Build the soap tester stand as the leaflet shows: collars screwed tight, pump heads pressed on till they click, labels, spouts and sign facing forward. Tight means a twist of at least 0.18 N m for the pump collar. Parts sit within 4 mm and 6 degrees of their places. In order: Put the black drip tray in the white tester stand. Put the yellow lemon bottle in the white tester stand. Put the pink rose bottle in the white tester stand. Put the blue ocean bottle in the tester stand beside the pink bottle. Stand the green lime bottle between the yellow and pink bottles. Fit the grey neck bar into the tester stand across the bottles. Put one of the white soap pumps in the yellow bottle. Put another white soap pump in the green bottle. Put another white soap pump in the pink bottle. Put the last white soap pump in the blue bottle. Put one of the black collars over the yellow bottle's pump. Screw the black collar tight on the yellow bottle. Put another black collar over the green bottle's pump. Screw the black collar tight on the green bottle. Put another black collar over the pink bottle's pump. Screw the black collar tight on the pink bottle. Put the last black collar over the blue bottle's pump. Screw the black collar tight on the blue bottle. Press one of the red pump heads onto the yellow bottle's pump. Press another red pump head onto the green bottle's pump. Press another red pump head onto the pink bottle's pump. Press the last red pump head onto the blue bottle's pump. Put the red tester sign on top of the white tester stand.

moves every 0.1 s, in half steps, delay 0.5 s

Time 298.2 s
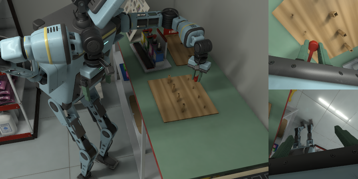C542 R466667436500600500445500417110e390616420 L584734536499600499413500550024e550678602

L434496613502396501500
L433498615502396501500
L434500613500398500500e388512582
L434500613500398500500e378520571
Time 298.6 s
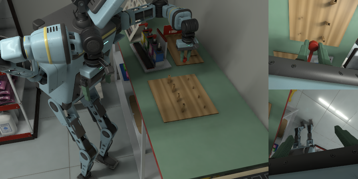C542 R466667436500600500445500417110e390616420 L570720561501600499403501475024e539674629

L438500609500402500500
L444500598500412500500
L457500573500432500500
L472500547500458500500e440512514
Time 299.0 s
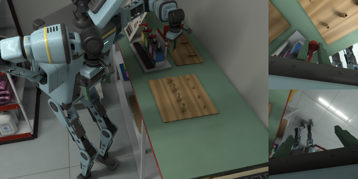C542 R466667436500600500445500417110e390616420 L556719586502600500449501414024e519675650

L488500523500480500500
hold
hold
hold
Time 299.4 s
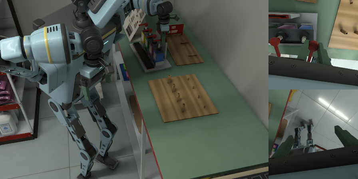C542 R466667436500600499445500417110e390616420 L543719609502600500516500401024e492678663

L499506502500496500500
L498512504500492500500
L497520503500494500500
L497526501
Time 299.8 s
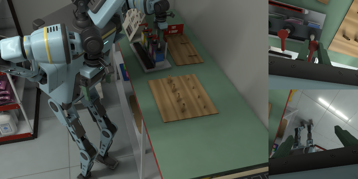C542 R466667436500600499445500417110e390616420 L541719613502600500530500405024e483680665

L500522500
L500516500
hold
hold
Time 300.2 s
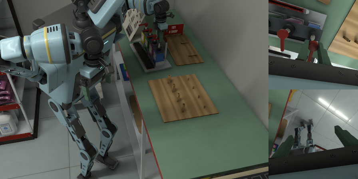C542 R466667436500600499445500417110e390616420 L540721614502600500533500406024e483680665

hold
hold
L500508500
L500512500
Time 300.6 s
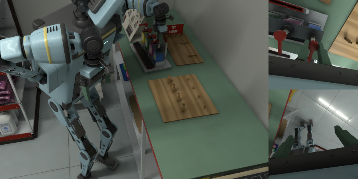C542 R466667436500600499445500417110e390616420 L540725614503600501533500406024e482679665

L501514498
L501516498500500500500
L500520500
L500522500
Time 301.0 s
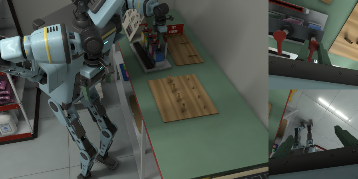C542 R466667436500600499445500417110e390616420 L540725614503600501533500406024e482679665

hold
hold
L501508498
L501502498
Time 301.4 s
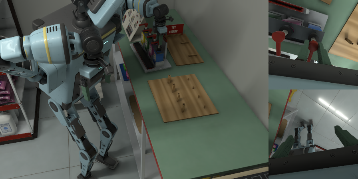C542 R466667436500600499445500417110e390616420 L540727614503600501534500406024e482679665

L500496500e500506500
L500492500
hold
hold
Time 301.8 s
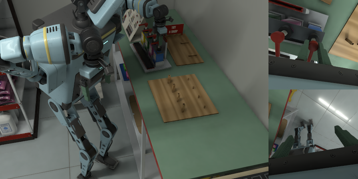C542 R466668436500600499445500417110e390616420 L540727614503600501534500406024e481679665

hold
L500504500
L500508500
L500506500
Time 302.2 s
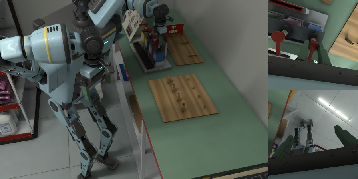C542 R466667436500600499445500417110e390616420 L540726614503600501533500406024e481680665

hold
hold
L500502500500500500514
hold
hold
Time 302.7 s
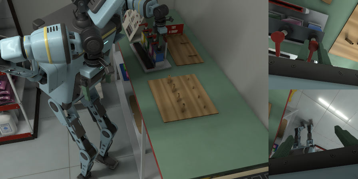C542 R466667436500600499445500417110e390616420 L540727614503600501533500406024e481680665

hold
L500496500
L502480501
L506458502
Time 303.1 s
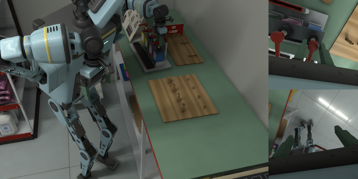C542 R466667436500600499445500417110e390616420 L540727614503600501533500406038e481680665

L522428509
L542406519499500502500e535456493
L563416530498500504500e543438490
L576440536500500504500e549450486
L565468531e539474488
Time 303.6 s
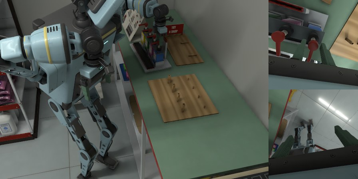C542 R466667436500600499445500417110e390616420 L540726614503600501533500406038e482679665

L541492521
L519500512500500500500
hold
hold
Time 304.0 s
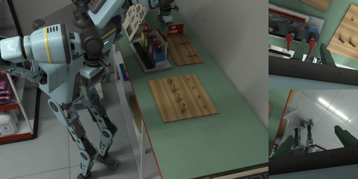C542 R466667436500600499445500417110e390616420 L549708618502600500533499406038e488672664

L501500498
hold
B496504498
B489511496
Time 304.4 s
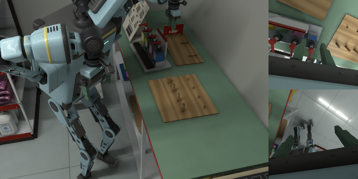C542 R466667436500600499445500417110e390616420 L559704623500600500533500406038e494669662

B482519493
L498502510 B477525491
B473530489
B470532488
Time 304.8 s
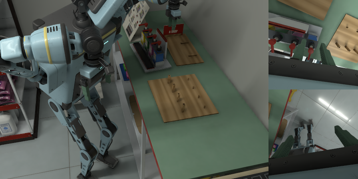C542 R466667436500600499445500417110e390616420 L559704622500600500533500406038e495669662

B470532488
B472529488
B476525490
B482519492
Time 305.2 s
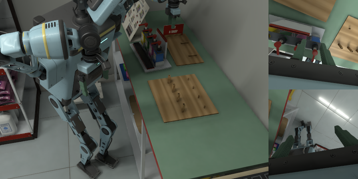C542 R463667445500600500443500418110e386616431 L559704629500600500532500405038e495669670

B489512495
B496505498
hold
hold
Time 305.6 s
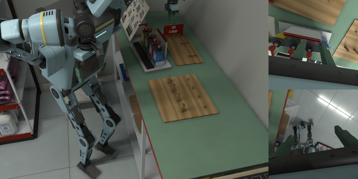C542 R456667463500600499440500420110e380616451 L559704644500600500528500404038e497669686

hold
hold
hold
hold
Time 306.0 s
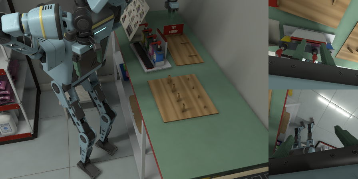C542 R454667471500600499439499421110e377616460 L560704650500600500526500404038e498669693

hold
L501510515500500500488
L505526535500502500500
L510548564
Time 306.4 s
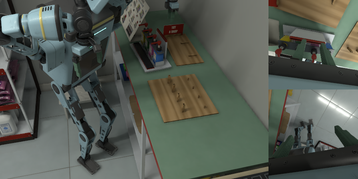C542 R454667470500600499439500421110e377616459 L560704649500600500527500404038e498669693

L514566593500504500500
L516578613500506500500e465504511
L516584623500506500500
L517582626
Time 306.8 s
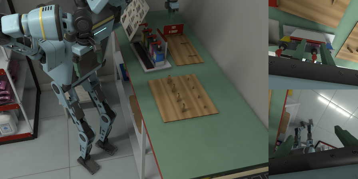C542 R454667470500600499439500421110e377616459 L560705650500600500526500404036e498668693

L516578625503504499500
L516560617503506499500
L514540604500506500500e518516496
L511518575
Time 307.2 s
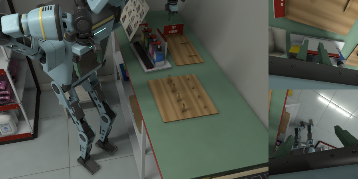C542 R454667470500600499439500421110e377616459 L563719669499600500523500403026e490668696

L508506545503502499500
L504500518
hold
hold
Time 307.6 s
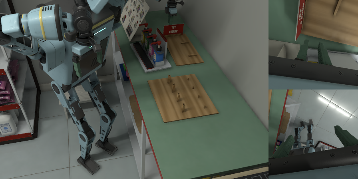C542 R454667470500600499439500421110e377616459 L567735696499600500520500402026e490669696

hold
L496512501499498497500
L491526501
L492544499499498497500
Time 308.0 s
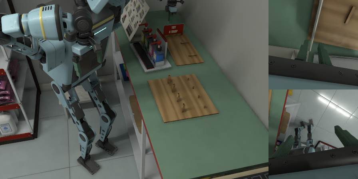C542 R454667470500600499439500421110e377616459 L568738708499600500518500402026e493671695

L496556499
L500550500
L502532501
L500514500
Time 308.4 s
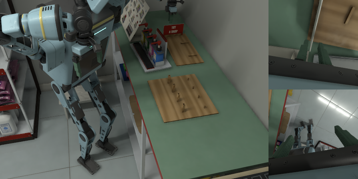C542 R454667470500600499439500421110e377616459 L568739707500600500518500402026e492671696

hold
hold
L500500500
L500502500500500500474
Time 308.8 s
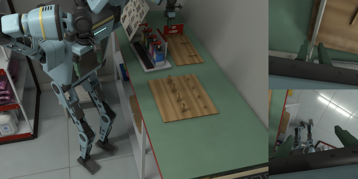C542 R454667470500600499439500421110e377616459 L567749707501600500519499402026e493673695

hold
hold
hold
L500496500
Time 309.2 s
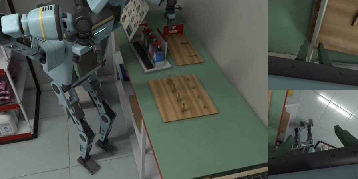C542 R454667470500600499439500421110e377616459 L567751707501600500519499402026e493673695

L500480500
L501460498500502500500
L497432491500506500500e484488505
L492406480500516500500e470486507
